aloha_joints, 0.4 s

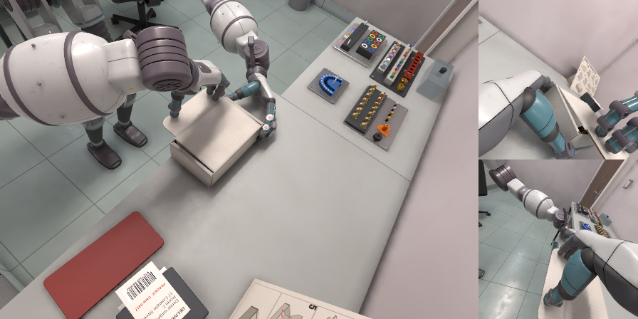R joints 59 38 -43 103 82 -81 -31, 624 -91 951, -12 2 -99, 18 98 0, 100, tips 23 -2 153, 30 118 155, 6 118 154. L joints 37 26 -32 87 103 -30 7, 726 -3 886, -5 -97 -22, -100 6 -6, 119, tips 22 18 148, 30 -135 149, 6 -132 153. Torso joints 517. Base. Camera 926 -480 1498, -18 50 -85, 80 58 18
[0.650, 0.456, -0.550, 1.519, 1.790, -0.530, 0.128, 1.00, 0.022, 0.018, 0.148, 0.030, -0.135, 0.149, 0.006, -0.132, 0.153, 1.036, 0.660, -0.745, 1.792, 1.429, -1.406, -0.546, 0.84, 0.023, -0.002, 0.153, 0.030, 0.118, 0.155, 0.006, 0.118, 0.154, 0.517, 0.000, 0.000, 0.000]

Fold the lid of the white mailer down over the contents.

[0.651, 0.457, -0.553, 1.519, 1.786, -0.527, 0.133, 0.98, 0.022, 0.009, 0.149, 0.029, -0.118, 0.154, 0.006, -0.123, 0.155, 1.101, 0.599, -0.787, 1.663, 1.424, -1.472, -0.536, 0.84, 0.022, -0.002, 0.153, 0.030, 0.118, 0.155, 0.006, 0.118, 0.154, 0.517, 0.000, 0.000, 0.000]
